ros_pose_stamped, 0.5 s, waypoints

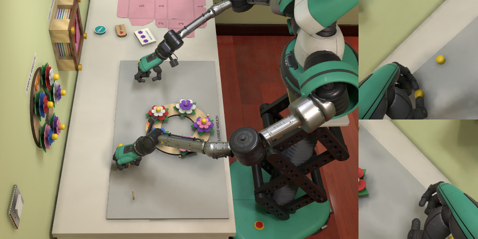R 592 -195 60, 0 1 -100, 98 20 1, 15, tips 17 26 106, 17 68 108, 6 43 74, -10 40 66, -22 39 60. L 662 185 12, 0 0 -100, -99 12 0, 6, tips 17 -31 106, 18 -60 108, 6 -43 71, -10 -40 63, -21 -39 57. Base. Camera 521 1194 1491, -3 -64 -77, -100 1 2
right_pose: {position: {x: 0.5918, y: -0.1950, z: 0.0601}, orientation: {x: -0.634, y: -0.773, z: -0.005, w: 0.001}}
right_gripper: {position: 0.0151}
right_thumb: {thumb_x: 0.0174, thumb_y: 0.0257, thumb_z: 0.1060}
right_index: {index_x: 0.0172, index_y: 0.0682, index_z: 0.1076}
right_middle: {middle_x: 0.0065, middle_y: 0.0434, middle_z: 0.0738}
right_ring: {ring_x: -0.0101, ring_y: 0.0398, ring_z: 0.0665}
right_little: {little_x: -0.0217, little_y: 0.0392, little_z: 0.0601}
left_pose: {position: {x: 0.6616, y: 0.1848, z: 0.0118}, orientation: {x: 0.664, y: -0.748, z: -0.001, w: 0.001}}
left_gripper: {position: 0.0062}
left_thumb: {thumb_x: 0.0174, thumb_y: -0.0307, thumb_z: 0.1062}
left_index: {index_x: 0.0181, index_y: -0.0603, index_z: 0.1077}
left_middle: {middle_x: 0.0060, middle_y: -0.0435, middle_z: 0.0711}
left_ring: {ring_x: -0.0096, ring_y: -0.0403, ring_z: 0.0633}
left_little: {little_x: -0.0215, little_y: -0.0392, little_z: 0.0571}
base: {forward: 0.0000, left: 0.0000, turn_left: 0.000}

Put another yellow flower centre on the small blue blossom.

right_pose: {position: {x: 0.6219, y: -0.3038, z: 0.0434}, orientation: {x: -0.650, y: -0.760, z: -0.005, w: 0.002}}
right_gripper: {position: 0.0154}
right_thumb: {thumb_x: 0.0173, thumb_y: 0.0255, thumb_z: 0.1059}
right_index: {index_x: 0.0174, index_y: 0.0680, index_z: 0.1077}
right_middle: {middle_x: 0.0065, middle_y: 0.0435, middle_z: 0.0735}
right_little: {little_x: -0.0215, little_y: 0.0392, little_z: 0.0602}
left_pose: {position: {x: 0.6613, y: 0.1856, z: 0.0116}, orientation: {x: 0.664, y: -0.748, z: -0.002, w: 0.001}}
left_gripper: {position: 0.0033}
left_thumb: {thumb_x: 0.0174, thumb_y: -0.0322, thumb_z: 0.1053}
left_index: {index_x: 0.0182, index_y: -0.0574, index_z: 0.1068}
left_middle: {middle_x: 0.0060, middle_y: -0.0435, middle_z: 0.0691}
left_ring: {ring_x: -0.0096, ring_y: -0.0404, ring_z: 0.0619}
left_little: {little_x: -0.0214, little_y: -0.0402, little_z: 0.0559}
base: {forward: 0.0000, left: -0.0001, turn_left: 0.000}
